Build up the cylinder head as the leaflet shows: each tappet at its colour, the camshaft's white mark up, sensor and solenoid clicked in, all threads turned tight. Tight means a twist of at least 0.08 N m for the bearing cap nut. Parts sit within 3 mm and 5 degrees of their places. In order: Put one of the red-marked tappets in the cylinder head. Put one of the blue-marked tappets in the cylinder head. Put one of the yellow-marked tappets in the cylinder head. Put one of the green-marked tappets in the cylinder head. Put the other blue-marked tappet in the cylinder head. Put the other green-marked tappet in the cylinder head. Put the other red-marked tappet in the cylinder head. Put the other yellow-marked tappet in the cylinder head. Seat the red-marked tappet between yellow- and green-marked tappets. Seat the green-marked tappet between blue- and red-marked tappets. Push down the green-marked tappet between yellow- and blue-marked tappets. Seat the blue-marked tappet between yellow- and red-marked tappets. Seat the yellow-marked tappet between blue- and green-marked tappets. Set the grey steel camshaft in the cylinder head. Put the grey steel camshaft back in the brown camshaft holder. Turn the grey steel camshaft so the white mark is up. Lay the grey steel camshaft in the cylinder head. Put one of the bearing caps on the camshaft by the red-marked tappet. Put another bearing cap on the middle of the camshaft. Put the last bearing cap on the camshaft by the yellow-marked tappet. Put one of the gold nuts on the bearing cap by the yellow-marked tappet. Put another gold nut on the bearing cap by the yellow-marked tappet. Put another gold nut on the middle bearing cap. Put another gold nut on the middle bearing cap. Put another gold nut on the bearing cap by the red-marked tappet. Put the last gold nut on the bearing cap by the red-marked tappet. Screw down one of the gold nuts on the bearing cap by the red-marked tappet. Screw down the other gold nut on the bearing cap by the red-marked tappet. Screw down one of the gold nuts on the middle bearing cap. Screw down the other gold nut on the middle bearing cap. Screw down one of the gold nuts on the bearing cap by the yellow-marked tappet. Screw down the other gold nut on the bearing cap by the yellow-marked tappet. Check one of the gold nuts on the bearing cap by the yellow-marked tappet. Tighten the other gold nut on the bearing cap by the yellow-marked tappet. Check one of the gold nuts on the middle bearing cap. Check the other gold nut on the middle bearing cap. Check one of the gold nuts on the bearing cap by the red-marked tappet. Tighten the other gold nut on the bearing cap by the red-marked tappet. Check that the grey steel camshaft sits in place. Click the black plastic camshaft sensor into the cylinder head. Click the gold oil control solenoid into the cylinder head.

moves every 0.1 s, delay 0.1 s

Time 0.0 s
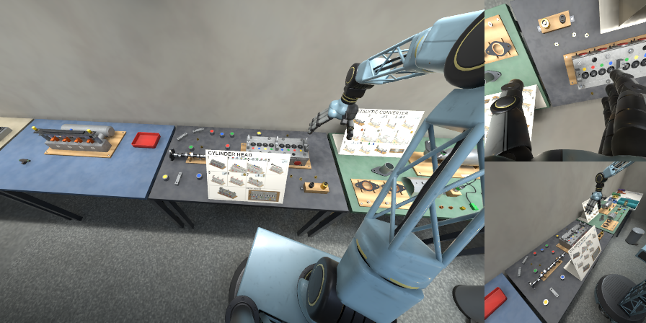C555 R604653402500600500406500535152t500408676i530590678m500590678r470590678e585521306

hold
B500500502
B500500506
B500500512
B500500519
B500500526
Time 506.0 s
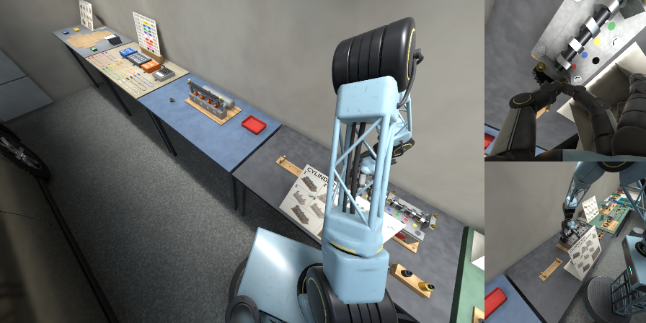C555 R639689358500600501485501401000t500484676i530617663m500502673r470617663e557541335

R499508502500541500500e485519515
R499508501500524500500m500498502
hold
hold
R500501502
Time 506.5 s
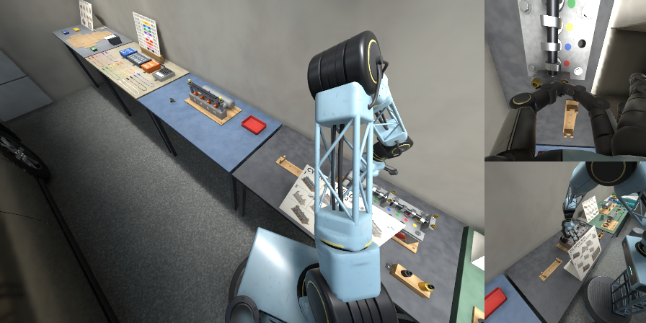C555 R639690358500600500435500424000t500484676i530617663m500502673r470617663e551547340

R500494502500497500500
R499494501500481500500m500497500
R500497499500464500500t500507497i500499501m500495498r500500501
R502499499500456500500t500508497m500494498r500499501
R501500500500455500500t500509497i500498502m500493497r500497502
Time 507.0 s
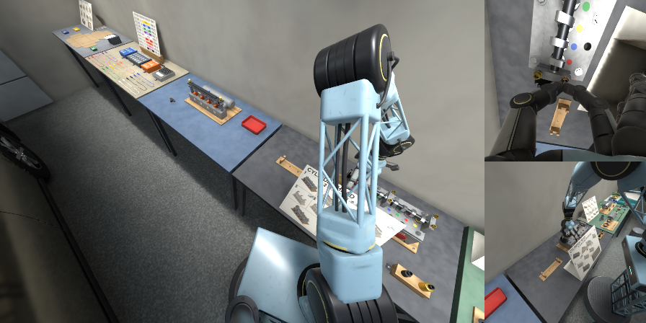C555 R638688358500600500459500409000t500484676i530617663m500503676r470617663e553543337

R500499500500471500500i500498502m500492497r500497502
R500499500500490500500t500510496i500497502m500491496r500498502
Rt500507497i500495503m500494498r500492505
Rt500503499i500495503m500500501r500492505
R500500500500500500500i500495503m500501501r500495503
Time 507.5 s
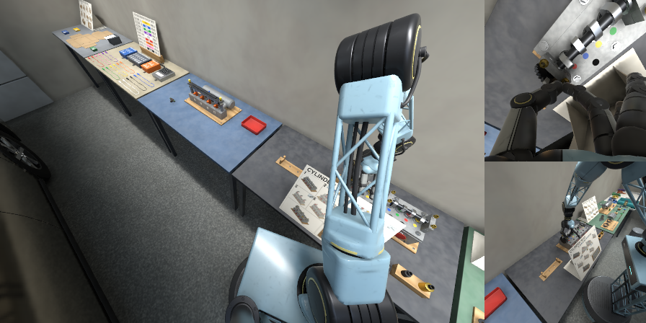C555 R638688358500600500502500400000t500485676i530613667m500503676r470613667e558538332

R500500500500496500500t500502498
R500500500500490500500t500503498i500499501r500501499
R501500500500486500500i500501499r500502499
R501500500500485500500
R500500500500485500500i500501499
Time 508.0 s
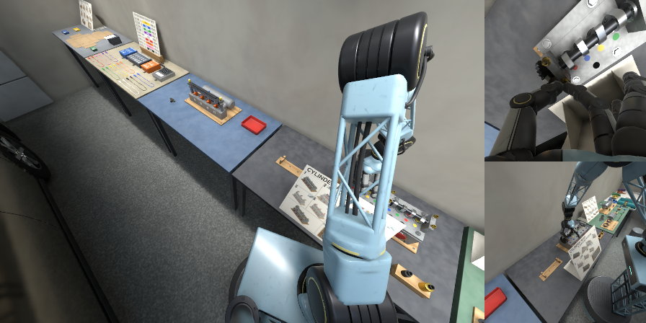C555 R638688358500600500515500401000t500485676i530609669m500505677r470608669e560537331

R500500500500485500500
R500500500500485500500
R501500500500485500500m500498499
R500500500500485500500i500501500
R500500500501485500500
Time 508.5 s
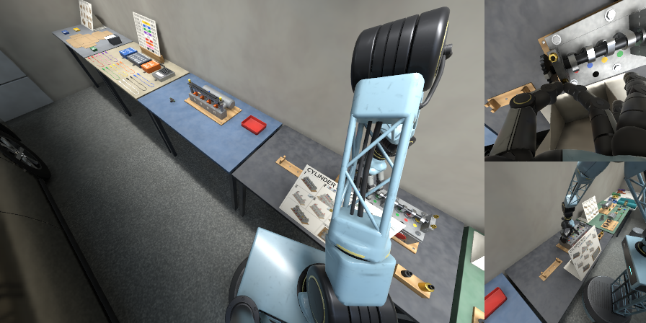C555 R639688358500600500542500409000t500485676i530610668m500505677r470610668e564535329

R500500499500476500500
R501500499500462500500
R501500500500453500500
R500500500500450500500
R500500501500450500500
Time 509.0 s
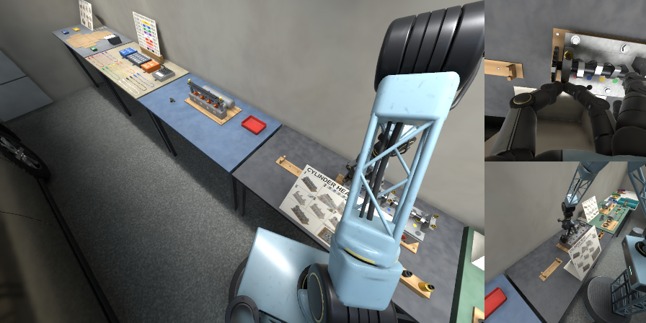C555 R639688358500600500585500447000t500485676i530611668m500505677r470610668e571531323

R500500501500449500500e519493486
R500500500500449500500
R500500500500449500500
R500500500500448500500
R500500500500448500500
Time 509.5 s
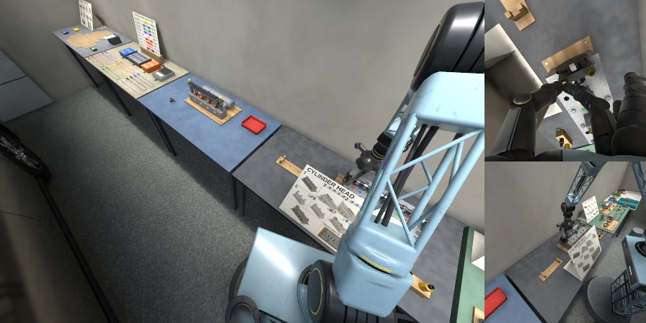C555 R639688359500600500591500541000t500485676i530611668m500505677r470610668e582527315

R500500500500449500500
R500500500500449500500
R500500500500448501500
R499500500500448501500
R500500500500447500500
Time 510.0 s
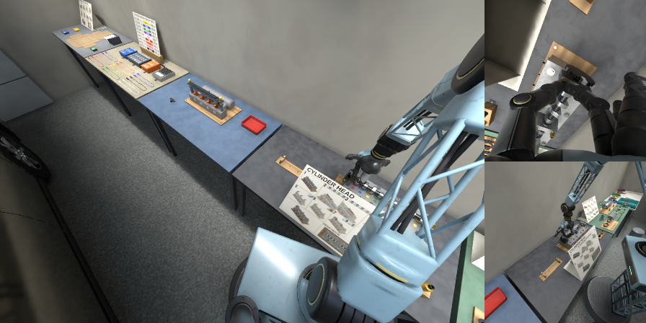C555 R639688359500600500516500599000t500485676i530611668m500505677r470610668e593525307

R500500499500446500500e517499488
R499500499500446500500
R499501500500446500500
R500501499500447500500
R500500499500448500500
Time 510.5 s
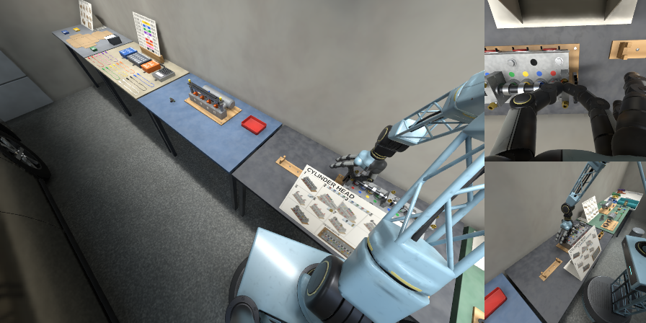C555 R638688359500600500424500565000t500485676i530611668m500505677r470610668e604525300

R500500499500449500500
R500500499500449500500
R500501499500448500500
R500500500500448500500
R500500500500449500500
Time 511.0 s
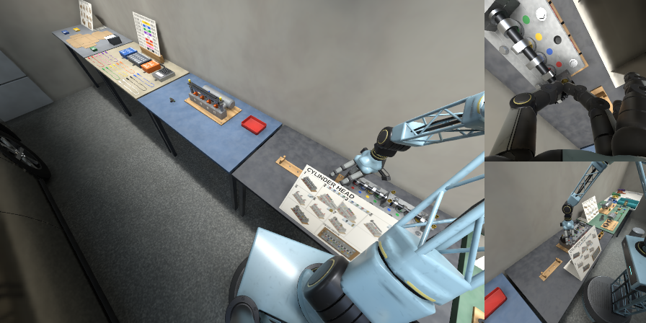C555 R638688358500600500404500472000t500485676i530611668m500505677r470610668e615526292

R501501499500450500500
R501501499500455500500
R500501500500474500500
R499502500500492501500
R499504500
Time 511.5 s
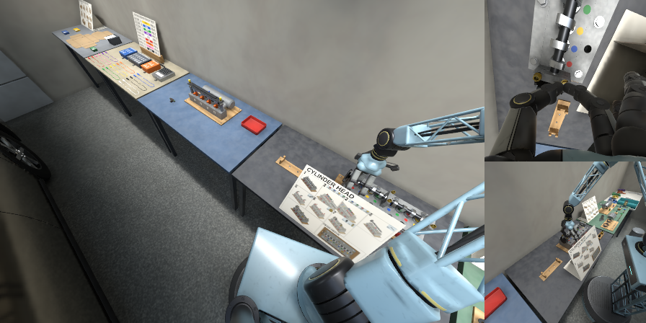C555 R638688358500600500455500411000t500485676i530611668m500505677r470610668e625530286

R500506500m500499500
R500509501
R500510501
R501510501t500505498i500501499m500497500r500502498
Rt500506498i500503498m500495500r500504497
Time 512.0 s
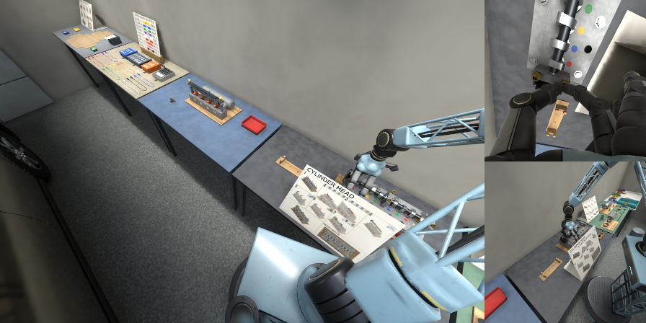C555 R638689358500600500456500410000t500485675i530611668m500504674r470610668e626531286

Ri500503497m500494500
Rt500507498m500493500
R501509502500506500500t500508498i500501499m500491499
R500509502500525500500t500509497m500490498
R500510502500543500500t500510496i500500501m500489497
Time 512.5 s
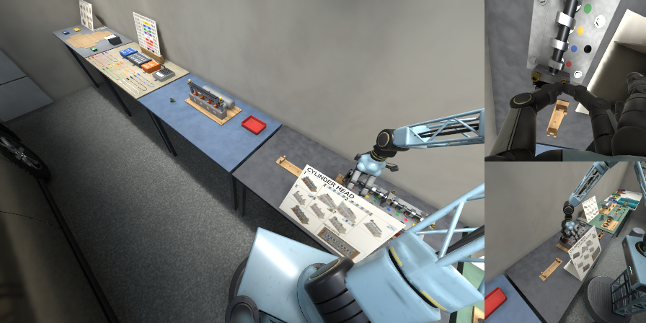C555 R638689358500600500453500412000t500485675i530613666m500504674r470613666e626531286

R500509502500552500500i500499501m500488497r500499501e477496523
R500509502500554500500t500509497i500498501m500491498e477497523
R500509502500553500500t500505498i500499500m500497501
R500509501500553500500i500502498r500502499
R500509502500554500500i500504498r500503498
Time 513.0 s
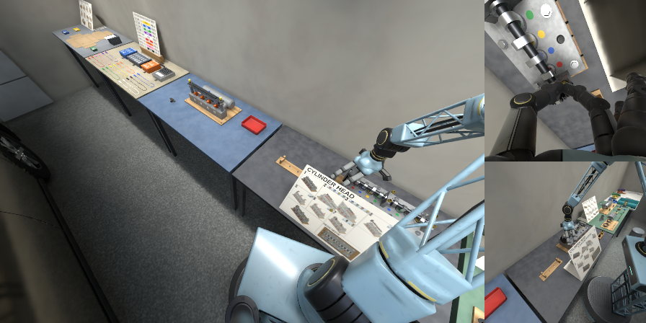C555 R638689359500600500402500482000t500485676i530612667m500503674r470613666e615527294

R500509502500555500500t500507498i500503498m500496501
R501509501500556500500t500506498m500498501
R501508501500556500500i500503498r500501499
R501508501500556500500r500501499
R502508501500556500500
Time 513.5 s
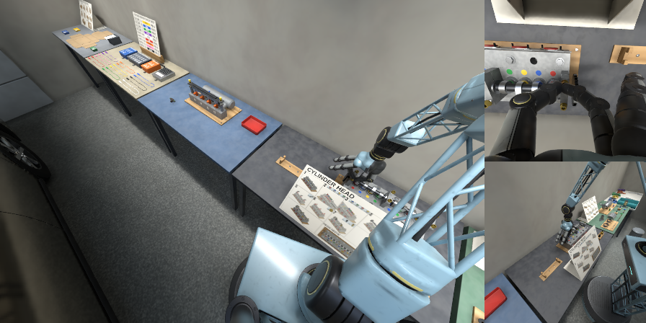C555 R638689359500600500433500574000t500484676i530613667m500502673r470616664e603525302

R502508501500556500500r500501499e480505521
R501508500500556500500e479506521
R501508500500556500500m500498502e480506520
R501508500500555500500e481507520
R501508500500555500500e480508520
